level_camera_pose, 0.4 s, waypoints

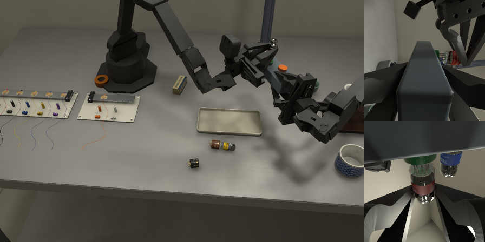R 230 546 796, 86 -26 44, -47 -5 88, 21. L 245 611 746, -36 -3 93, 16 -99 3, 31. Camera 786, -1 72 70, 100 2 0
R557637449586474544453495588021 L561653437464497593516401503031

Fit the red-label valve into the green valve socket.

R557637449586474544453495588016 L561653437465497594516401503027
